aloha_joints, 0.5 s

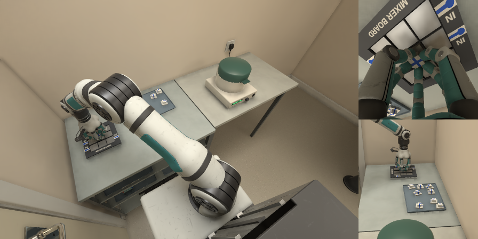R joints -30 52 75 0 55 29, 619 319 43, -2 -2 -100, 100 2 -2, 21, tips 0 -22 148, 17 -6 146, 9 14 147, -9 14 147, -19 -6 147. Torso joints 652. Base. Camera 7 152 790, 52 -29 -80, -49 -87 0
[-0.519, 0.905, 1.308, -0.003, 0.955, 0.501, 0.13, 0.000, -0.022, 0.148, 0.017, -0.006, 0.146, 0.009, 0.014, 0.147, -0.009, 0.014, 0.147, -0.019, -0.006, 0.147, 0.652, 0.000, 0.000, 0.000]

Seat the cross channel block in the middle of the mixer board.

[-0.519, 0.906, 1.309, -0.003, 0.952, 0.501, 0.19, 0.000, -0.024, 0.147, 0.021, -0.007, 0.146, 0.012, 0.018, 0.147, -0.013, 0.019, 0.146, -0.023, -0.007, 0.147, 0.652, 0.000, 0.000, 0.000]
